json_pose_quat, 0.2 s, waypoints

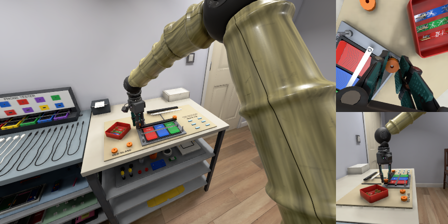R 734 136 64, 0 0 -100, 80 60 0, 24. Camera 141 -5 475, 87 -4 -50, -5 -100 0
{"arm": {"position": [0.734, 0.136, 0.064], "rotation": [0.001, -0.448, -0.894, 0.000], "gripper": 0.024}}

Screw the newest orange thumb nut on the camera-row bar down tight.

{"arm": {"position": [0.734, 0.135, 0.064], "rotation": [0.000, -0.448, -0.894, 0.000], "gripper": 0.034}}
